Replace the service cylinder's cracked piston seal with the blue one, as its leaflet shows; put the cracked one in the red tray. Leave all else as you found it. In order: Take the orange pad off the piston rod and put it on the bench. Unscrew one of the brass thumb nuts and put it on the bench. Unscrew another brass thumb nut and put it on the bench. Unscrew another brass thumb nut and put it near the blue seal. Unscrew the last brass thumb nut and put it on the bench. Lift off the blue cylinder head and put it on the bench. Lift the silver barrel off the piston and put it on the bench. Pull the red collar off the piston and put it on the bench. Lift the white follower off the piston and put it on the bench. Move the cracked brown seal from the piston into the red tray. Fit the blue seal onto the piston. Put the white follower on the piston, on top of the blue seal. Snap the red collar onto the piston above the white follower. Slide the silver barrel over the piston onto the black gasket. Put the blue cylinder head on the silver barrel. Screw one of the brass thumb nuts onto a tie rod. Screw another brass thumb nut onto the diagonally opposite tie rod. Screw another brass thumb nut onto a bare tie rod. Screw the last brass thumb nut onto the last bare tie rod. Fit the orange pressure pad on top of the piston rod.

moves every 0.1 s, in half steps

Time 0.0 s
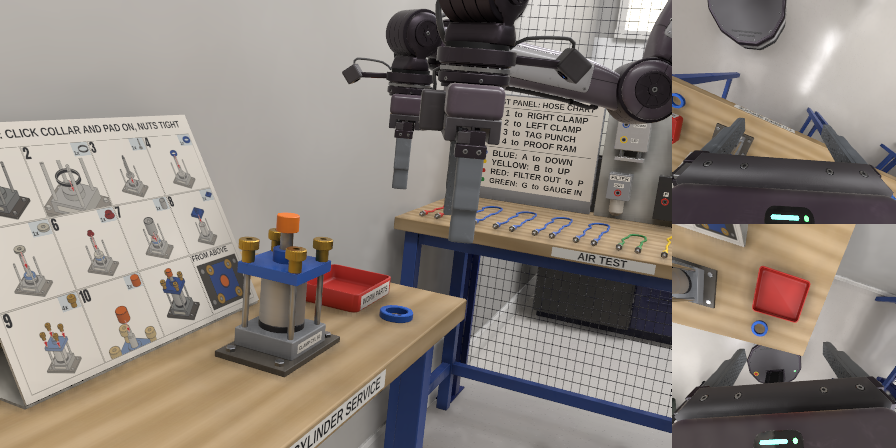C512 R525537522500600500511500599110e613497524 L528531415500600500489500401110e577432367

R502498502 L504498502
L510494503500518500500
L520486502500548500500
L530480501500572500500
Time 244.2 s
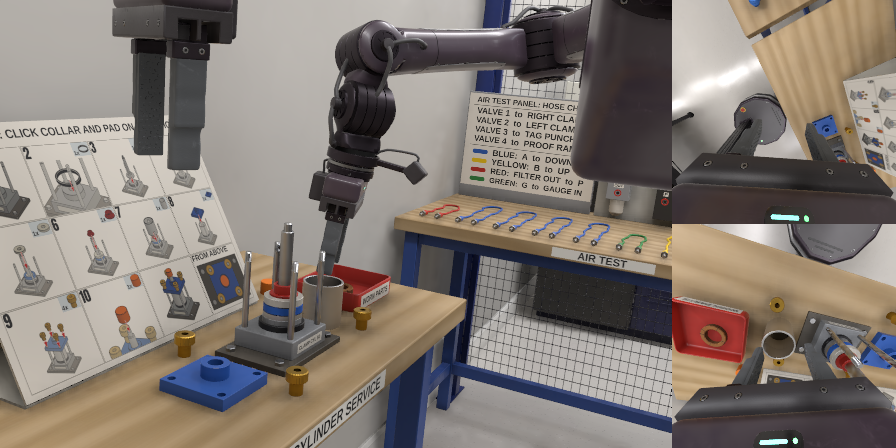C512 R499563490490599501483499401058e574484521 L467515378500600500447500585062e488437308

R495496514499514472500e428466479
R499496508497508484500e459478486
R502496504499504494500
hold
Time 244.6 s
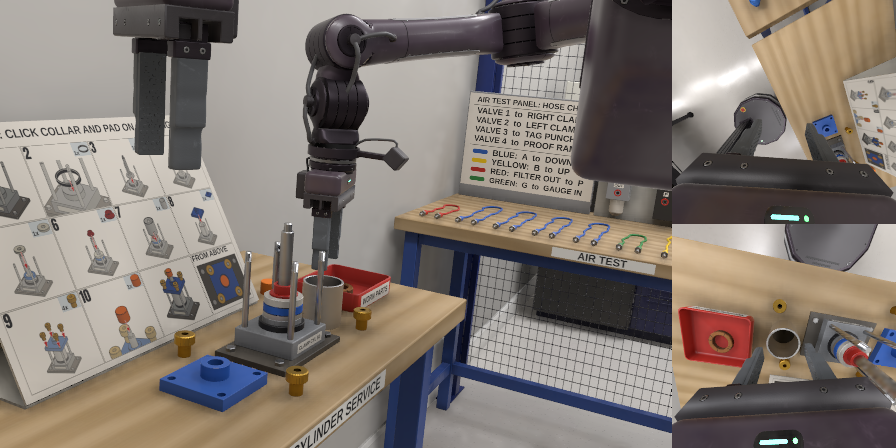C512 R499563491500600500478500403058e565478518 L467515378500600500447500585062e488437308

hold
hold
R500500500500500500510
hold
hold
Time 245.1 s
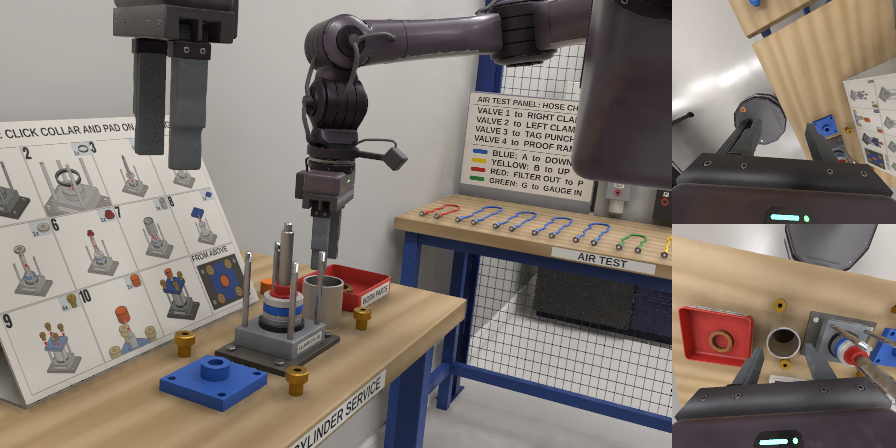C512 R498563491500600500478500403058e564479518 L467515378500600500447500585062e488437308

hold
hold
hold
R504514500e494498497
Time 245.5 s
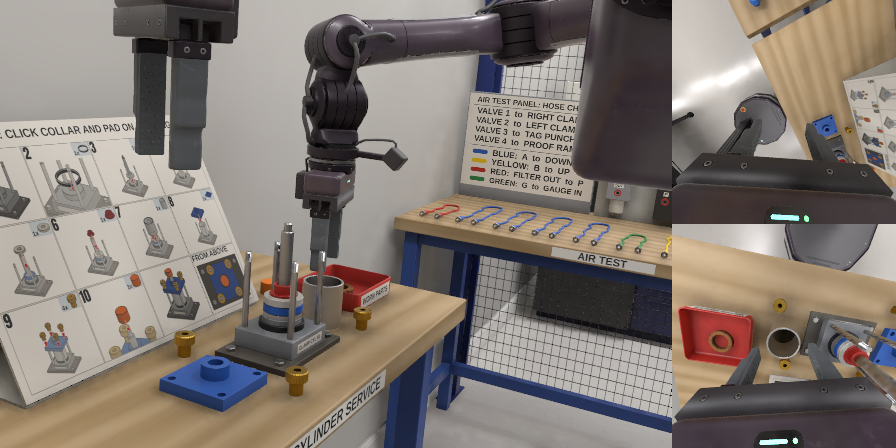C512 R498563491500600500478500403068e564479518 L467515378500600500447500585062e488437308

R506538503e492494497
R504548502e486494495
R504538500e488498495
R502522500e490502495
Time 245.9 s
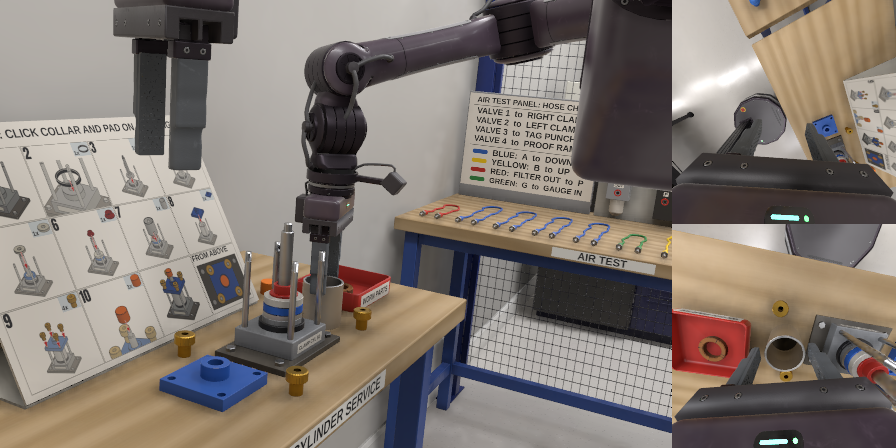C512 R499572492500600500478500403068e563478518 L467515378500600500447500585062e488437308

hold
hold
hold
R502480500
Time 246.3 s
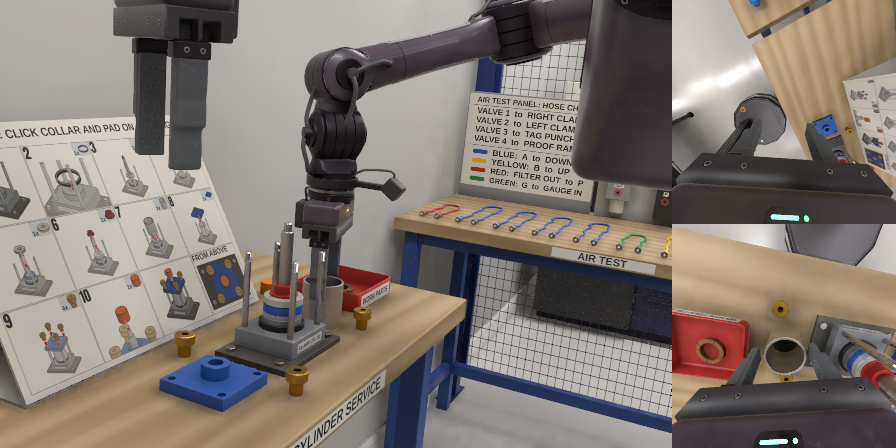C512 R499573492500600500478500403068e563478518 L467515378500600500447500585062e488437308

R502462500e498476502
R500458500e496462502
R498464500e488462497
R496474500e486472497
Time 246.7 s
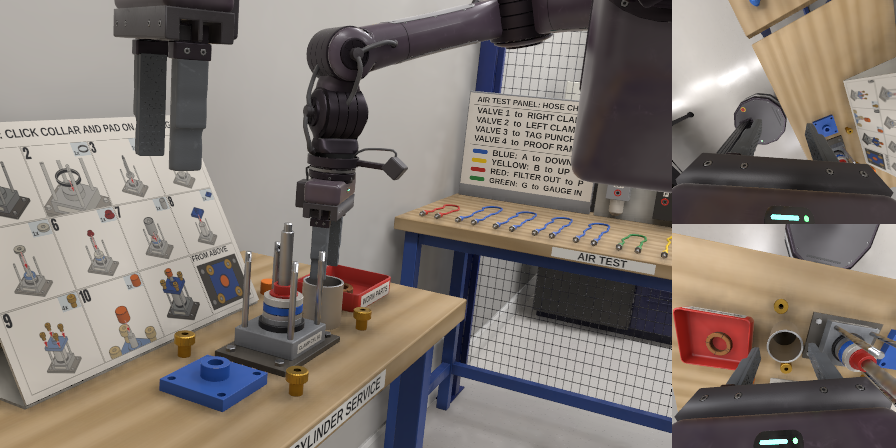C512 R498565492500600500478500403068e563471518 L467515378500600500447500585062e488436308

R496484500e488480497
R500494500
R500494500
hold
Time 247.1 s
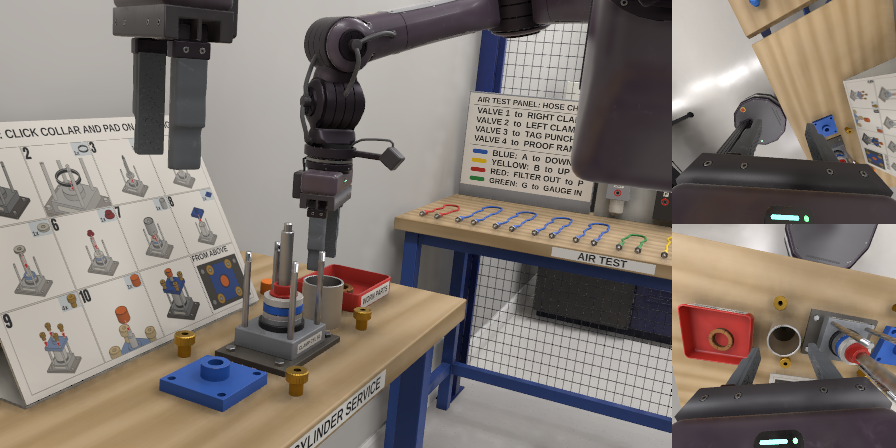C512 R497563492500600500478500403068e562468518 L467515378500600500447500585062e489437308

hold
R506526499
R508550497
R506548497
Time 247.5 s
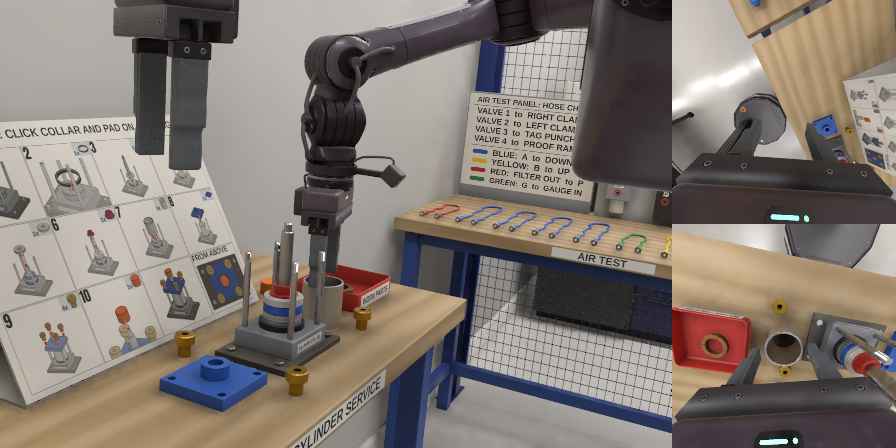C512 R498570491501600500478500403068e561471517 L467515378500600500447500585062e488437308

R504530500502500502500
R504514500
hold
R502498498500500500500
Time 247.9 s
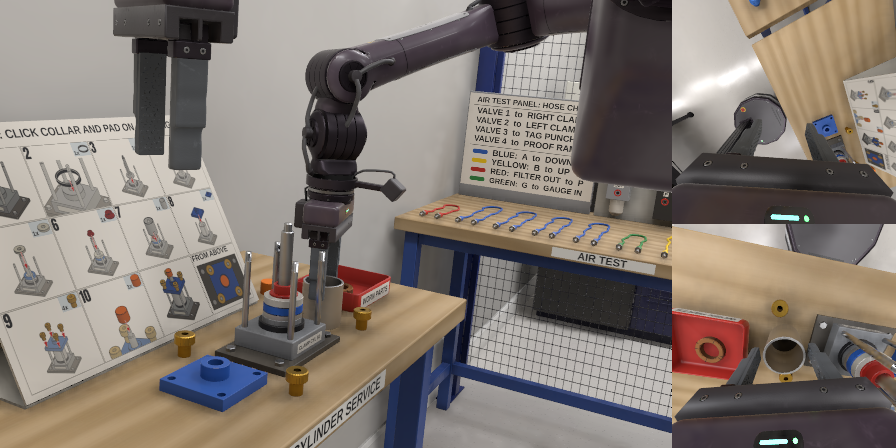C512 R499573491500600500478500403068e561473517 L467515378500600500447500585062e489437308

hold
R500500500500500500460
R502500500500500500460
R504498500500500500460
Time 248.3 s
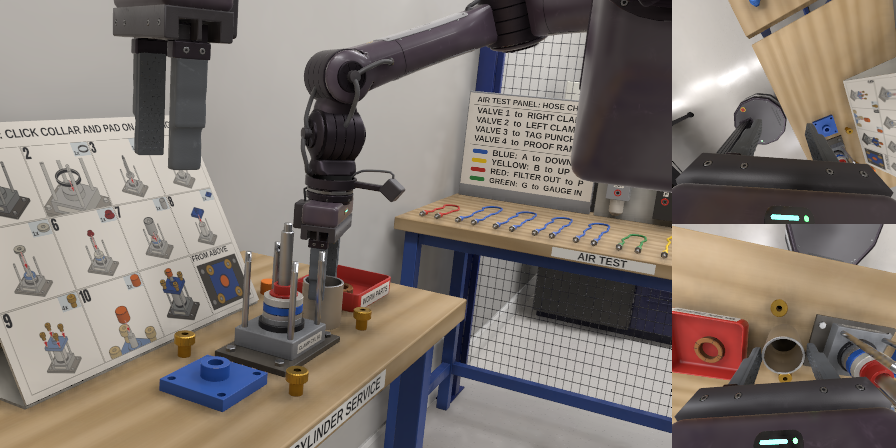C512 R498573491500600500478500402064e561473517 L467515378500600500447500585062e489437308

R504498500500500500460
R502498500500500500490
R502498500500500500490
R502498500500500500490
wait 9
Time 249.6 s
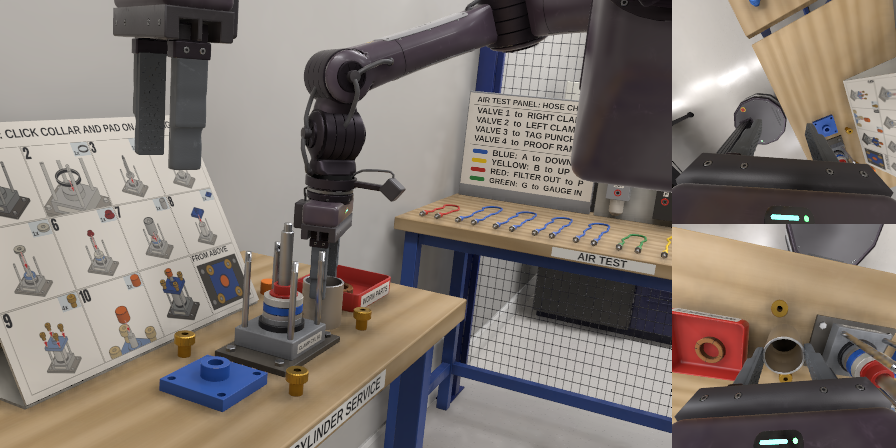C512 R498573491500600500478500402056e560473517 L467515378500600500447500585062e489437308

R502486500
R502470500
R502440498502504500500
R500412496504510500500e496440498 Le495498506
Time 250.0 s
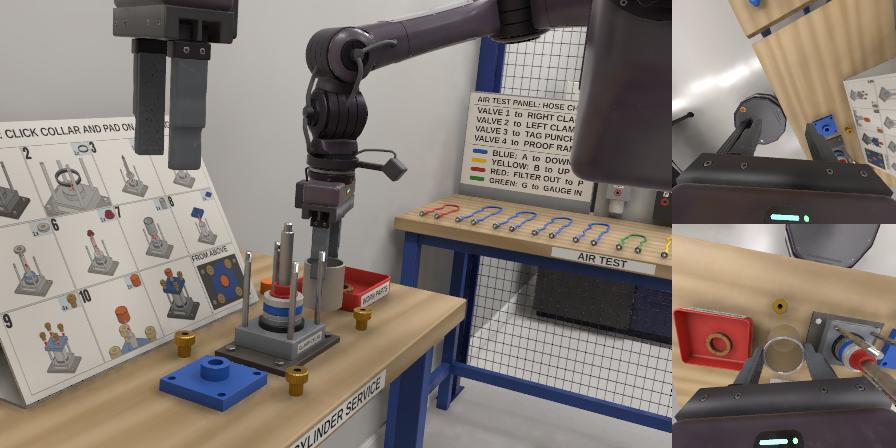C512 R498564491500600501475501403056e562470518 L467515378500600500447500585062e489437308

R499398492504512498500e485410487
R497398486504512496500e482406478
R492400475506512497500e479406468
R487402467506510499500e476404456
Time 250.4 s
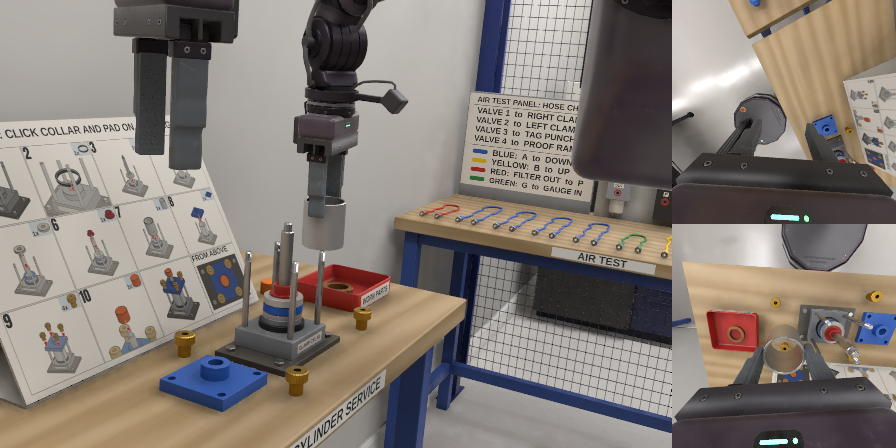C512 R496541487502600505467506406056e559449514 L467515378500600500447500585062e488437308

R480412454506510499500e469412445
R473426439504512498500e460426434
R467444425504512496500e448448427
R465466419504512496500e440482432
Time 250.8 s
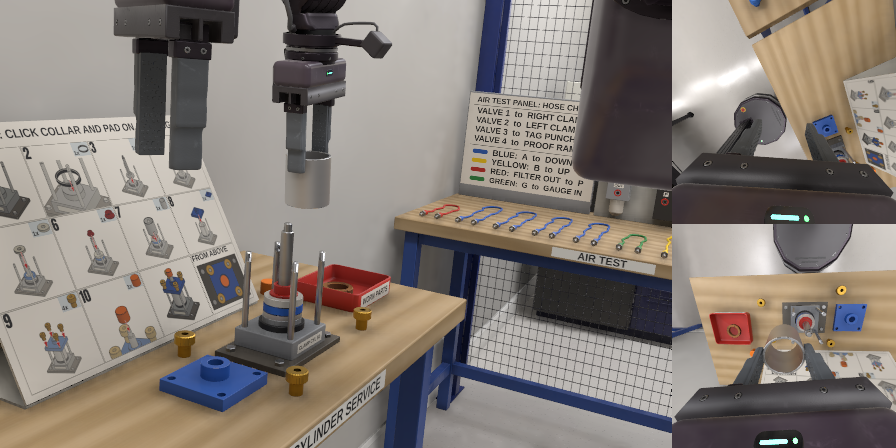C512 R490527473504600509459510410056e551433500 L467515378500600500447500585062e488437308

R468500427504510498500e440512448
R477532446504508498500
R490550473502506500500
R501558494
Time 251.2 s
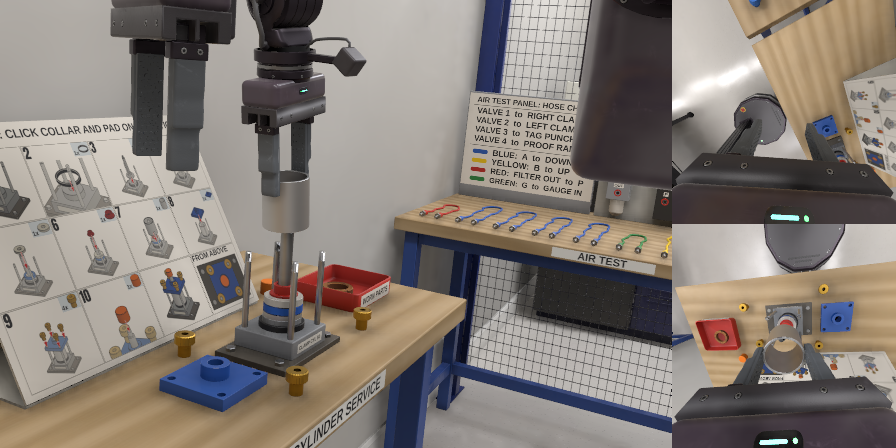C512 R485535463506599511454513412056e540437492 L467515378500600500447500584062e488437308

R504560502
R504560502
R502558500
R502554500
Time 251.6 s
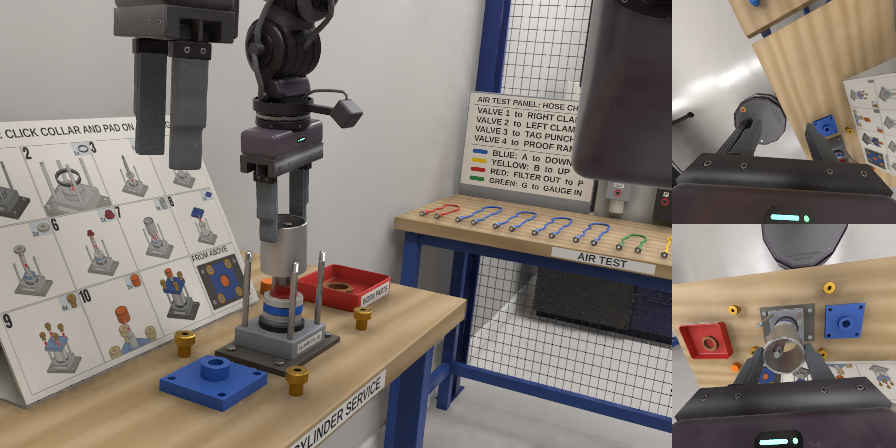C512 R485548463506599511454512412056e537445492 L467515378500600500447500585062e488437308

R502542500
R504528502
R504514500
R504502500
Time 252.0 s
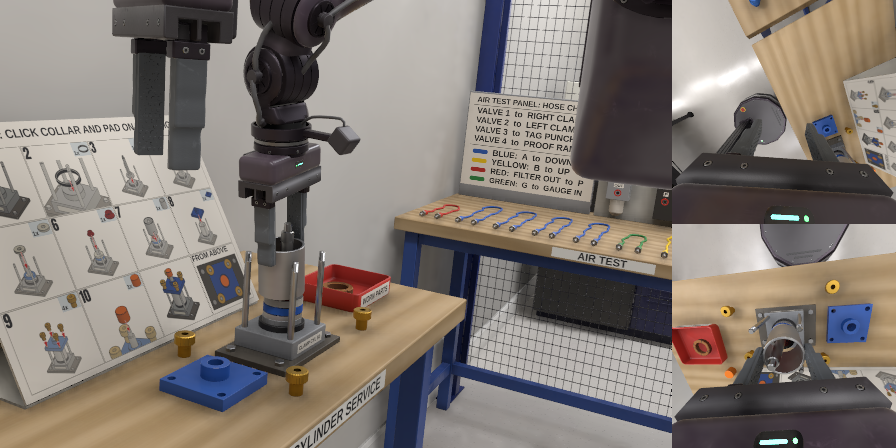C512 R485554463506599511454512412056e535449492 L467515378500600500447500585062e488437308

hold
hold
hold
R502502500
R502506500
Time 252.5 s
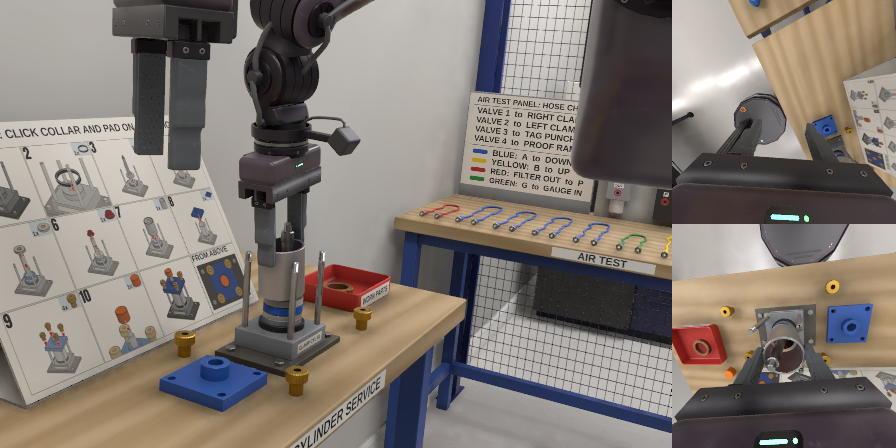C512 R485554463506599511454512412056e535449492 L467515378500600500447500585062e488437308

R504506500
R504504502
R506502505
R507500507
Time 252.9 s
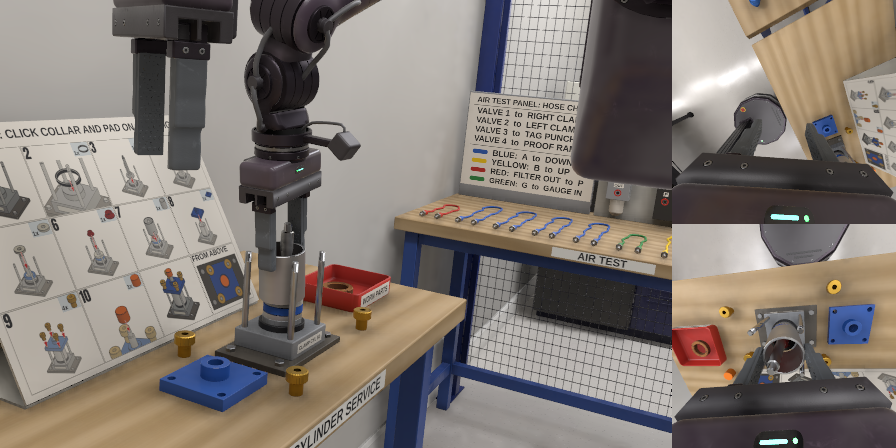C512 R485555464506599511454512412056e535450492 L467515378500600500447500585062e488437308

R507500509498500502500
R505500509
R504502504496500502500
R502504500496500502500
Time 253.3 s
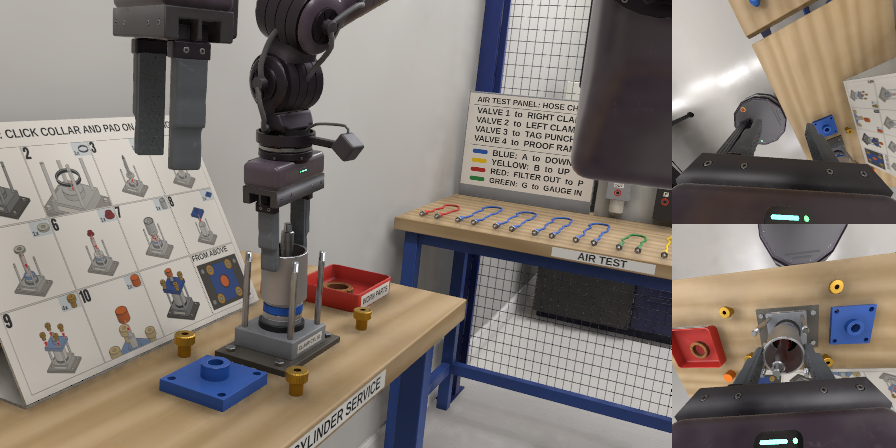C512 R486556465505600508454510412056e537450494 L467515378500600500447500585062e488437308

R500502496496500502500
R501500494496500504500
R500502496
R502504498
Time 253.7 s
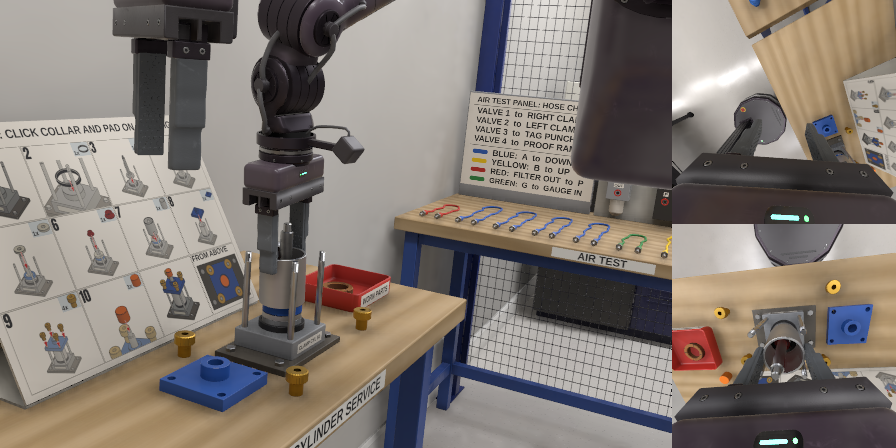C512 R485557464503600507453507412056e537451496 L467515378500600500447500585062e488437308

R502502500
R504502504e500496498
R505500507
R507500509498500502500
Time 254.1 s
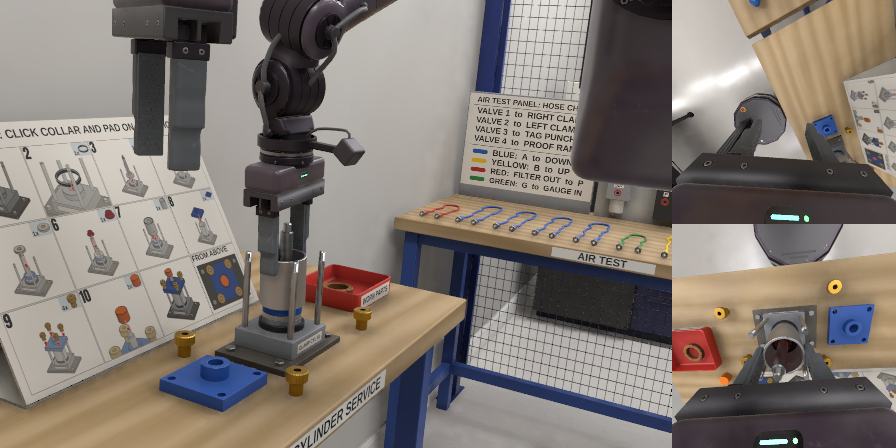C512 R486558465503600506453507412056e538450496 L467515378500600500447500585062e488437308

R505502507
R504504502496500502500
R502506498
R500506496498500502500
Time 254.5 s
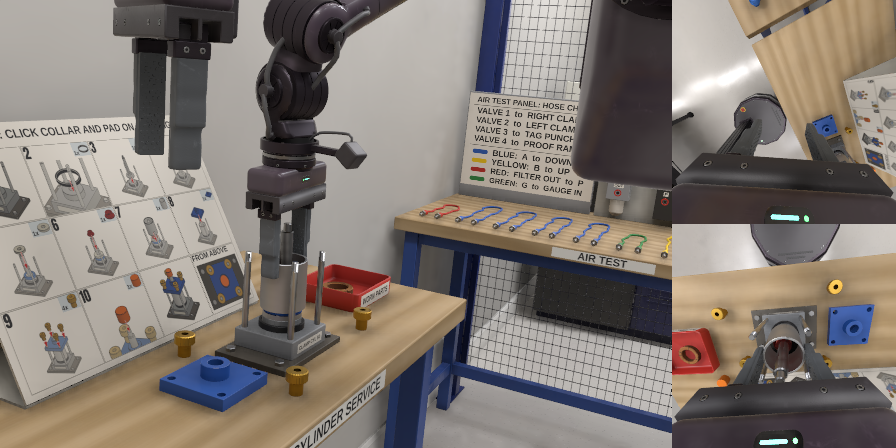C512 R486559465502600503453504412056e539451497 L467515378500600500447500585062e488437308

R500506496498500502500
R502506496
R504504500
R506502505
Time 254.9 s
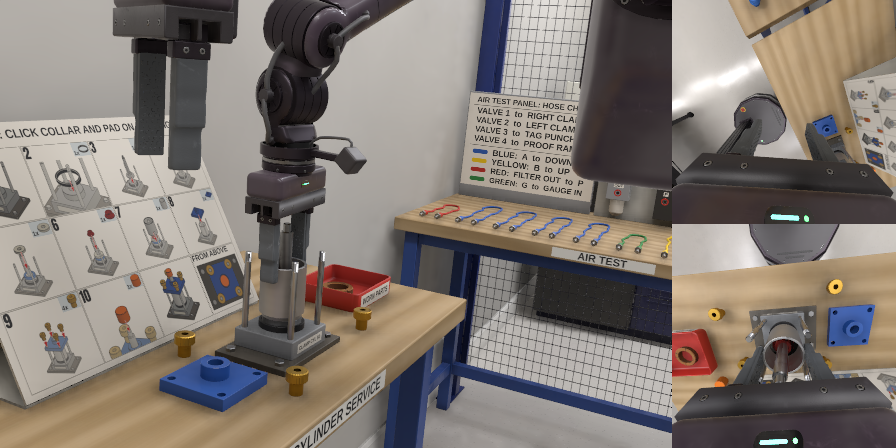C512 R486560465501600503453503412056e539452497 L467515378500600500447500585062e488437308

R505500507498500502500
R506500505498500502500
R504502500
R500504498
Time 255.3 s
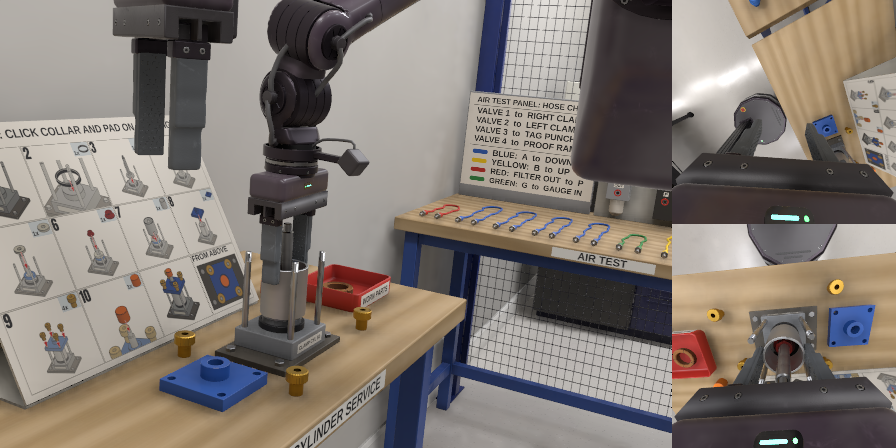C512 R486561465500600502453502412056e540453499 L467515378500600500447500585062e488437308

R498504496
R500502496
R504500500
R506500505
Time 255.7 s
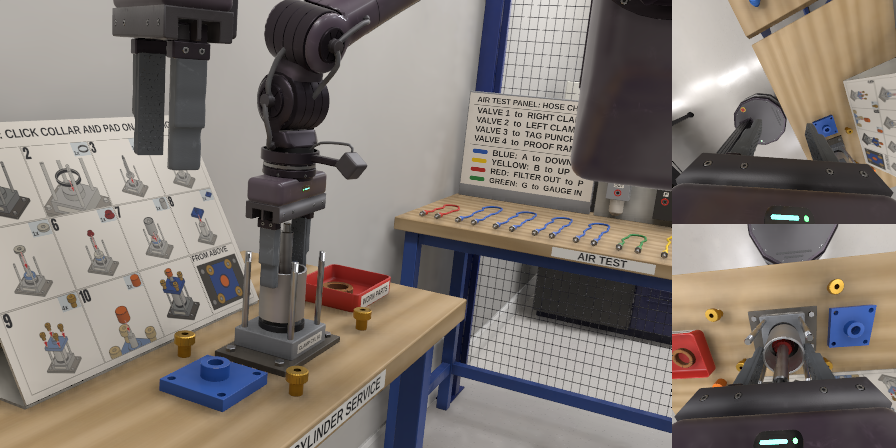C512 R486562465501600502453502412056e539453498 L467515378500600500447500585062e488437308

R505500507
R506500505498500502500
R504502502
R502504500498500500500
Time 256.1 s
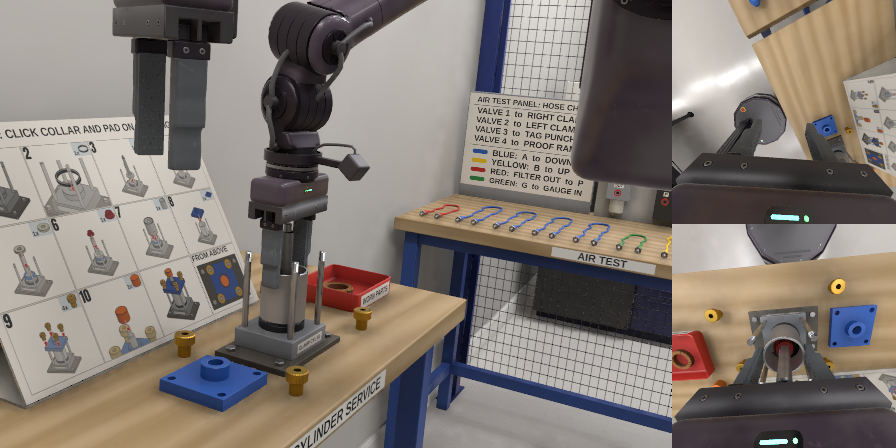C512 R486562465500600501453501411056e540454499 L467515378500600500447500585062e488437308

R500504498
R502504498
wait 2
R504500500500500500540
R504500500500500500540
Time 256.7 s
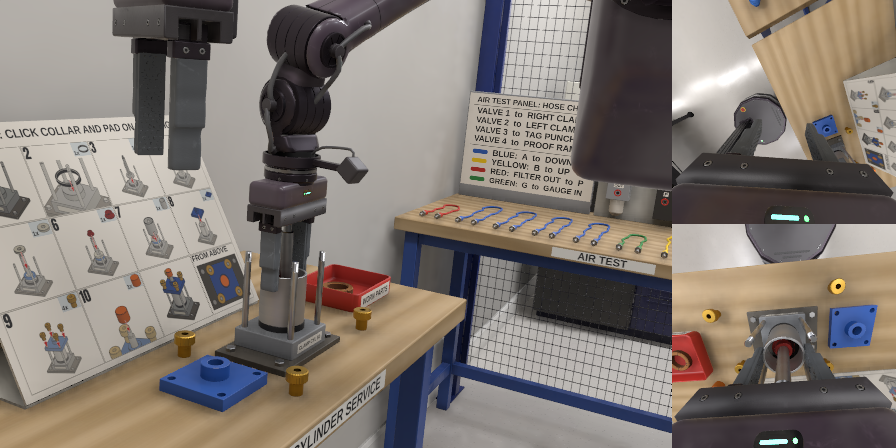C512 R486563465500600500453500412056e540454499 L467515378500600500447500585062e488437308

R504500500500500500540
R504500500500500500540
R502500500500500500538
hold
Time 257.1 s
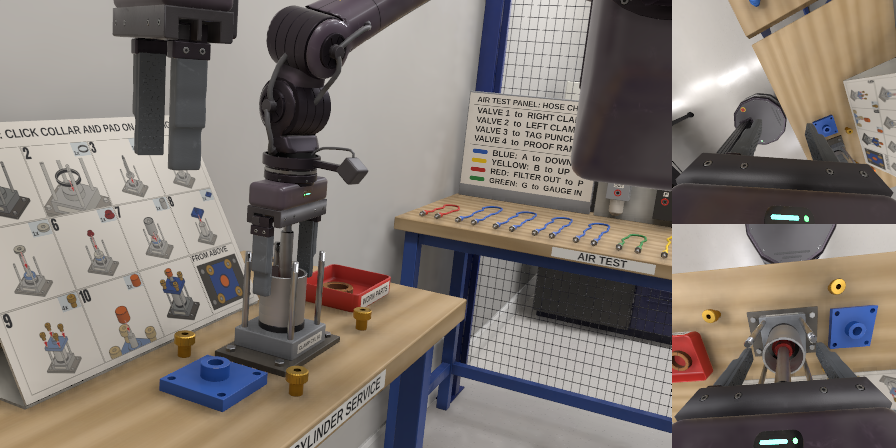C512 R486563465500600501453501412096e540454499 L467515378500600500447500585062e488437308

hold
hold
R504496502
R504478502
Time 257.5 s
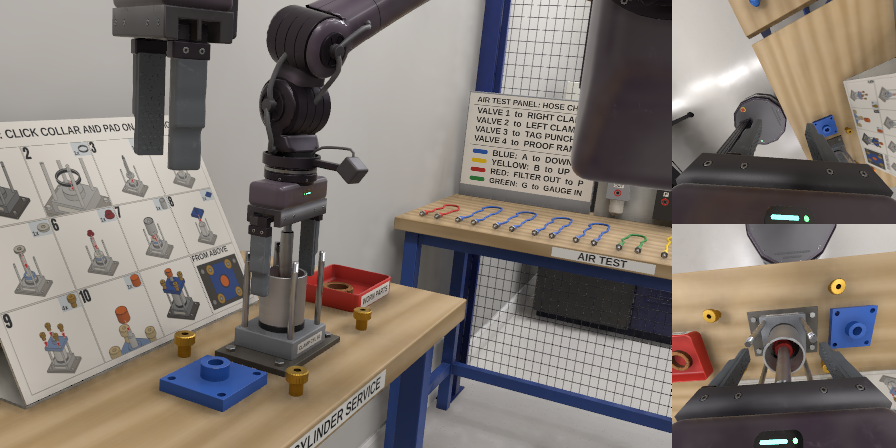C512 R486563465500600501453501411100e540454499 L467515378500600500447500585062e488437308

R502460500
R502444500
R502434498500496500500
R495420486500470500500
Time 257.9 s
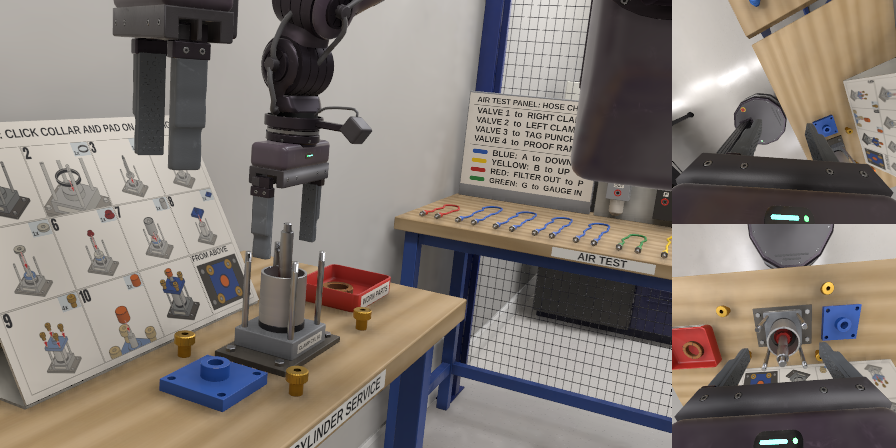C512 R486552465500600500455500411100e542448500 L467515378500600500447500585062e488437308

R489414471500444500500
R475434444500434500500e479452448
R463466420500432500500e458470426
R458500412500432498500
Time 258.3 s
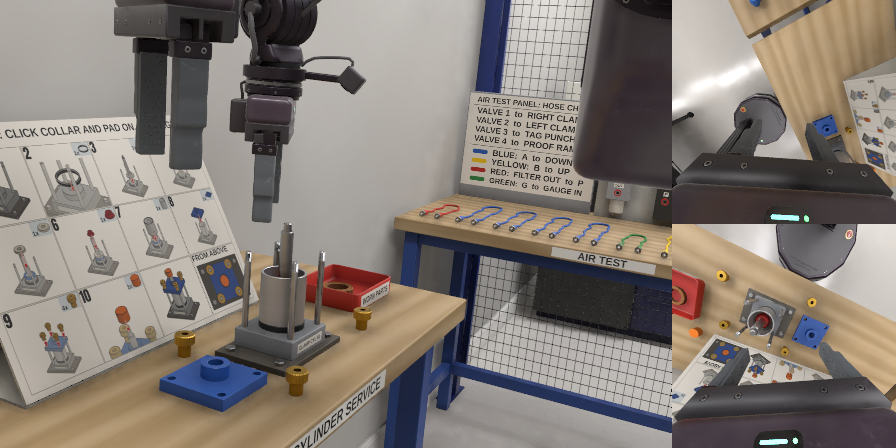C512 R480538453500600501500501400100e539438490 L467515378500600500447500585062e488437308

R459528416500432500500
R468558433500432500500
R478580452498432500500
R487594469498434502500
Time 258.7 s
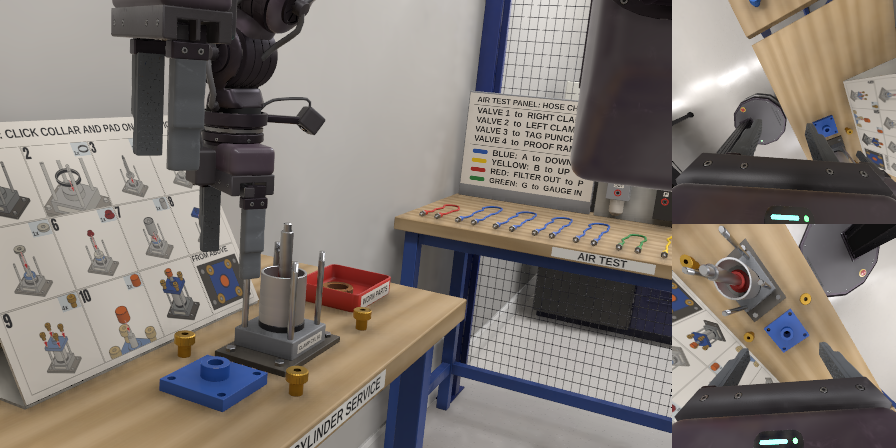C512 R472550437501600500551500414100e528444474 L467515378500600500447500584062e488437308

R492598481500436502500e470574471
R497590490500440502500e477582486
R500576496500450502500e486570495
R502554500500464502500e492552497
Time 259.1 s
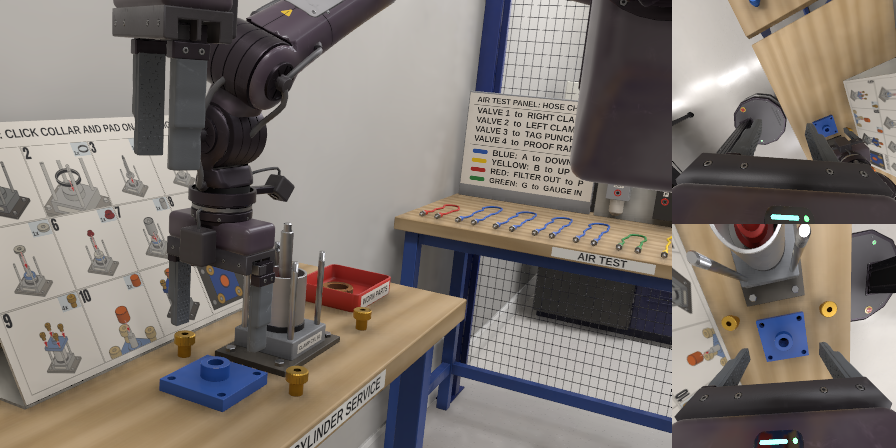C512 R470571434500600500585500447100e523459470 L467515378500600500447500585062e488437308

R504534500500478502500e496540498
R504514500500490500500e498526502
Re498510498
R502498502
